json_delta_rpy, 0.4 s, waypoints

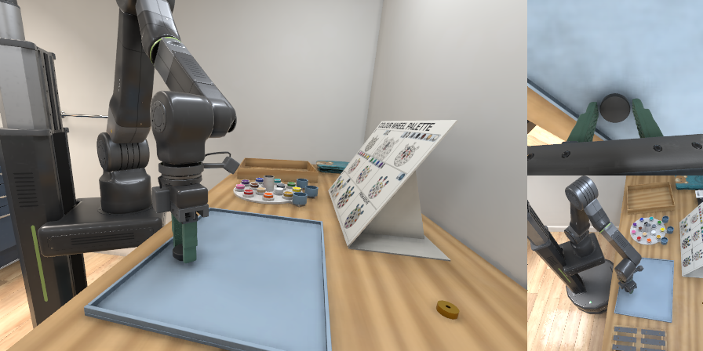R 229 -438 24, 0 0 -100, 29 -96 0, 46. Camera 227 -847 249, 32 92 -22, 95 -32 5

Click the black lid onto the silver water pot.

{"arm": {"position": {"x": -0.3, "y": -0.1, "z": 5.3}, "grip": 0.00}}
